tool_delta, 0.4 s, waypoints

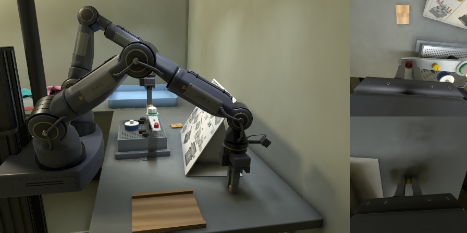R 179 436 682, 0 100 0, 17 0 -99, 17. L -120 302 1193, 0 100 0, 17 0 -99, 17. Base. Camera 451, 0 30 95, 100 -1 0

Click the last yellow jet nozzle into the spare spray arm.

R500500440500499499483 L499500500500500500515 B500500500
